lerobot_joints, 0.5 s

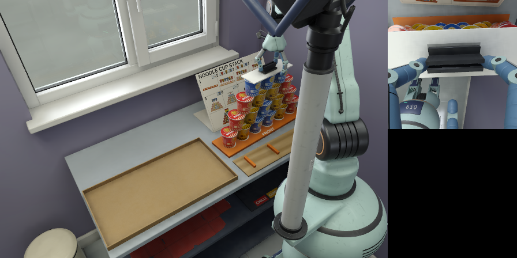R joints 26 26 89 0 63 93, 478 -233 358, -2 -2 -100, -48 -88 3, 89, tips 0 -45 147, 45 27 147, -50 29 147. Torso joints 322. Base. Camera -333 659 1014, 65 -39 -65, -55 -84 -4
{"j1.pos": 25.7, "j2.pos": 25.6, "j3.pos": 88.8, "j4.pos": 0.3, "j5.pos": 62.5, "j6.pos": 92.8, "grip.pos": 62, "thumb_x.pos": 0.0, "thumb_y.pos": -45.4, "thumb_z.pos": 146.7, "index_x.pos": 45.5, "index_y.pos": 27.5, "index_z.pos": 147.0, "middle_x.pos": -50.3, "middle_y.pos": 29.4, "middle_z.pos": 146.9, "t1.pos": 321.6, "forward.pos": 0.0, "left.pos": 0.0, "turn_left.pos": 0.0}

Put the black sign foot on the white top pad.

{"j1.pos": 25.7, "j2.pos": 25.7, "j3.pos": 88.9, "j4.pos": 0.3, "j5.pos": 62.3, "j6.pos": 92.8, "grip.pos": 61, "thumb_x.pos": 0.0, "thumb_y.pos": -44.4, "thumb_z.pos": 146.7, "index_x.pos": 44.5, "index_y.pos": 27.5, "index_z.pos": 147.0, "middle_x.pos": -50.6, "middle_y.pos": 29.6, "middle_z.pos": 146.9, "t1.pos": 321.6, "forward.pos": 0.0, "left.pos": 0.0, "turn_left.pos": 0.0}
